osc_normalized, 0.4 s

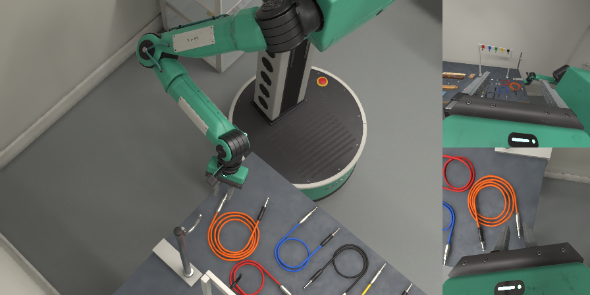R 232 -555 85, 18 -30 -94, -86 -51 0, 29. L 422 81 604, 1 -99 -13, -100 -1 3, 110. Camera 738 -921 1809, -33 24 -91, 60 80 -1

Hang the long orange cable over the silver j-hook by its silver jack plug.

[-0.018, -0.006, -0.194, 0.004, 0.004, -0.078, 0.53, 0.000, 0.000, 0.000, 0.000, 0.000, 0.000, -1.00]
